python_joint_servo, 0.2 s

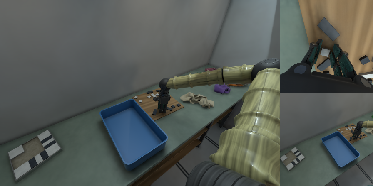R joints 144 75 12 108 -86 -62 -39, 591 -585 33, 1 0 -100, 89 -46 1, 35. Torso joints 662. Base. Camera 122 -51 706, 66 -46 -60, -57 -82 0
arm.servo_j([2.508, 1.313, 0.214, 1.891, -1.501, -1.088, -0.677])
arm.gripper.move(0.035)
torso.move(0.662)
base.move(0.000, 0.000, 0.000)

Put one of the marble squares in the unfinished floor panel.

arm.servo_j([2.495, 1.313, 0.219, 1.889, -1.504, -1.081, -0.676])
